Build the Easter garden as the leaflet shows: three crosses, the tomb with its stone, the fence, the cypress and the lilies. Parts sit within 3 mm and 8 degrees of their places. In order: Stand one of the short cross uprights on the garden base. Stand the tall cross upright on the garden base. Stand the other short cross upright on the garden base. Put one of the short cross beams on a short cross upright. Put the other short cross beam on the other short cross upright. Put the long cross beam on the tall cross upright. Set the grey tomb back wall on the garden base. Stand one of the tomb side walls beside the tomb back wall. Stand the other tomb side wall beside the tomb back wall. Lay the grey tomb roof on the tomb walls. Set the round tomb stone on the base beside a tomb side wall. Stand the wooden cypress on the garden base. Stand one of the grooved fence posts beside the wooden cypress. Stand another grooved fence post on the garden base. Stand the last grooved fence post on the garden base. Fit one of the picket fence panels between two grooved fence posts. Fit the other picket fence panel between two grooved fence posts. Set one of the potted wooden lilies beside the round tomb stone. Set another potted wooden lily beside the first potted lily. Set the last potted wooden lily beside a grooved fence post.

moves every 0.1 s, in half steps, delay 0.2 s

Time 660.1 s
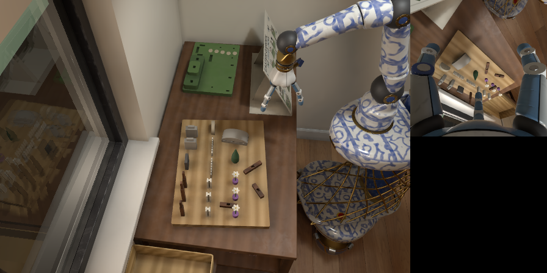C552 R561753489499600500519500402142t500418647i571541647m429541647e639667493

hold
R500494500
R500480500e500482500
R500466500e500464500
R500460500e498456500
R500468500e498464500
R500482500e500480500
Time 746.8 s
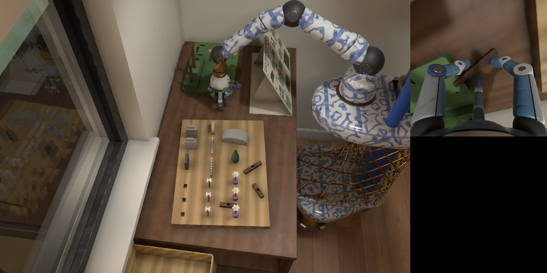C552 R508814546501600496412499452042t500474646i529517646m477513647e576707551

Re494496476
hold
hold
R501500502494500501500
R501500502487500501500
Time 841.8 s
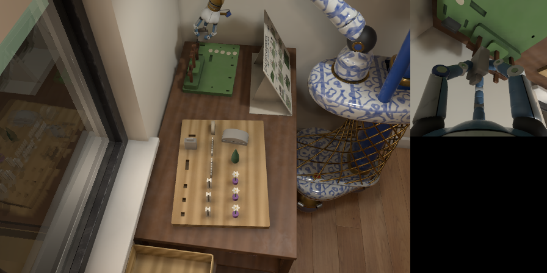C552 R489769611464593505486500401028t500480646i519513647m481513647e588693586

R485596546
R489598526
R495590513
R497568503
R498542501
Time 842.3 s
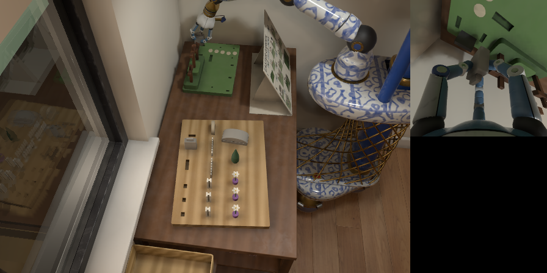C552 R484791626464593506485501401028t500480646i519513647m481513647e580714593

R499520498
hold
hold
hold
hold
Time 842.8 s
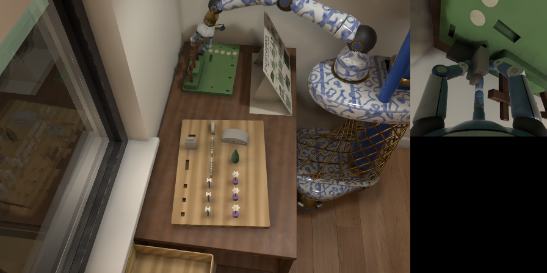C552 R484801627464593507484501401028t500480646i519513647m481513647e579719594

R500502500496500502500
R500506500493500503500
R503508501491498504500
R503508503493498503500
R501508502494498502500
R500508500
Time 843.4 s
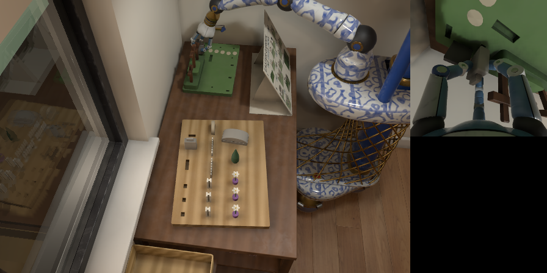C552 R484802627462592502485496401028t500480646i519513647m481513647e580720596

R500510500
R500510500
R500510500
R500508500
R500508500
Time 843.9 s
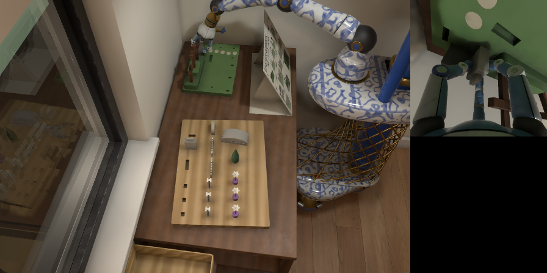C552 R484805627461592500486494401028t500480646i519513647m481513647e580722598

R500508500
R502508499
R502504499
hold
R500500500
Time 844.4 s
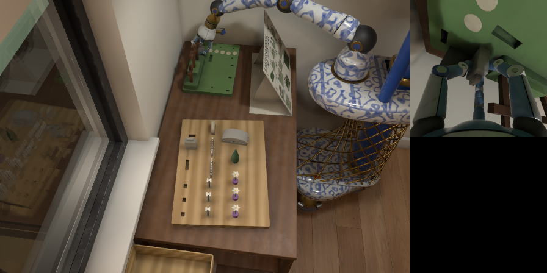C552 R484807627461592500486494401028t500480646i519512646m481513647e580723598

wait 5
Rt500501501i501499500m500499500
Rt500501500i500499500m500499500
Rt500500499i501500500m499500500
Rt500500499i501500500m499500500
Rt500499499i502501500m498501500
Rt500498500i503501500m497501500
Rt500495500i505502500m495502500
Rt500495501i504501500m496501500
Ri503500500m498500500
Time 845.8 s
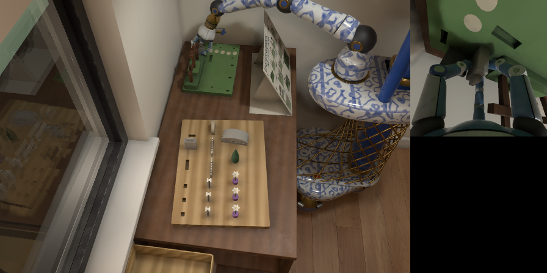C552 R484807627461592500486494401035t500476646i522514647m478515647e580724598

hold
Rt500499500m500499500
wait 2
R501488497
R502474495
R503452497
R503436497
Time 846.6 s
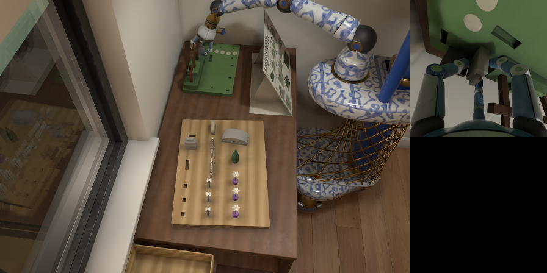C552 R484806627461592500486494401042t500471647i525515647m475515647e580723598

R500420494498502501500
R501416487496506500500
R498424470494516500500
R498436453489526500500
R497446442487530501500
